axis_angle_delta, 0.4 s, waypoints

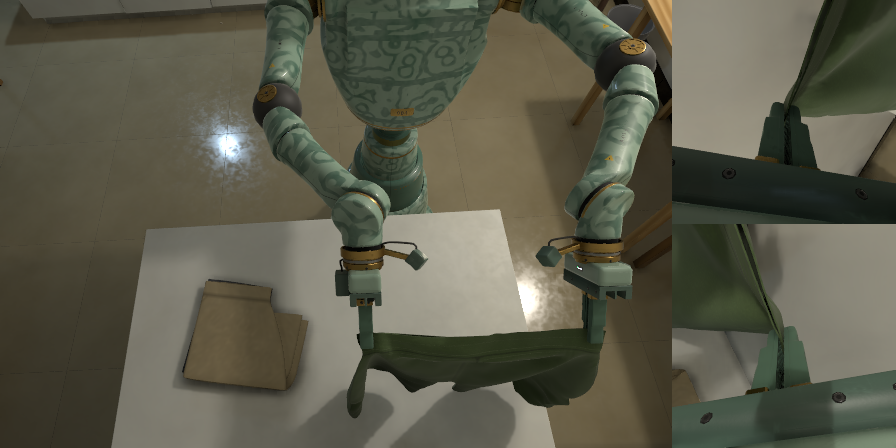R 762 -125 512, 82 1 -58, 58 0 82, 3. L 763 233 513, 82 0 -57, -57 0 -82, 3. Base. Camera 922 -146 1246, -45 -3 -89, 2 100 -4

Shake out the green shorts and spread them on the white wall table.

right position: -2.6 0.0 -5.2; rotation: 0.11 0.99 0.05 1.0; gripper: 0.0
left position: -2.6 -0.1 -5.2; rotation: -0.47 0.88 0.02 1.0; gripper: 0.0
base: 0.0 0.0 0.0
